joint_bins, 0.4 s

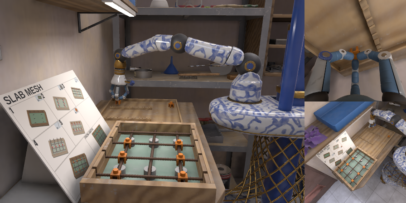R joints 10 68 -10 40 10 67 -48, 710 -156 41, 9 -3 -100, 85 52 6, 8, tips 0 -12 132, 11 7 132, -10 6 132. Torso joints 527. Base. Camera 453 1145 390, 5 -96 -26, -100 -5 1

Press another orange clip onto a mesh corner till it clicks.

111 80 128 184 124 122 135 14 128 128 128 128 128 128 128 128 128 128 128 128 128
